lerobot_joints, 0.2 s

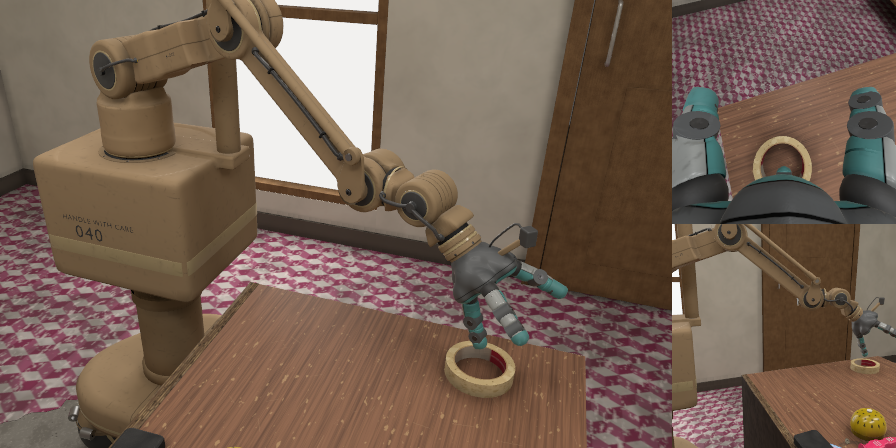R joints -72 71 127 0 41 121, 306 830 127, 24 71 -66, 71 -59 -38, 133, tips 0 -80 120, 70 40 120, -70 40 120. Torso joints 70. Camera 1065 816 639, -84 -29 -46, -34 94 2
{"j1.pos": -71.7, "j2.pos": 70.8, "j3.pos": 127.4, "j4.pos": -0.1, "j5.pos": 41.2, "j6.pos": 120.7, "grip.pos": 100, "thumb_x.pos": 0.0, "thumb_y.pos": -80.4, "thumb_z.pos": 119.6, "index_x.pos": 69.5, "index_y.pos": 40.1, "index_z.pos": 119.6, "middle_x.pos": -69.5, "middle_y.pos": 40.1, "middle_z.pos": 119.6, "t1.pos": 70.4}

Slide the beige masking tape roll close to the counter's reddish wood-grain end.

{"j1.pos": -71.8, "j2.pos": 74.2, "j3.pos": 128.6, "j4.pos": -0.1, "j5.pos": 40.7, "j6.pos": 120.4, "grip.pos": 100, "thumb_x.pos": 0.0, "thumb_y.pos": -80.3, "thumb_z.pos": 119.6, "index_x.pos": 69.5, "index_y.pos": 40.1, "index_z.pos": 119.6, "middle_x.pos": -69.5, "middle_y.pos": 40.1, "middle_z.pos": 119.6, "t1.pos": 70.4}
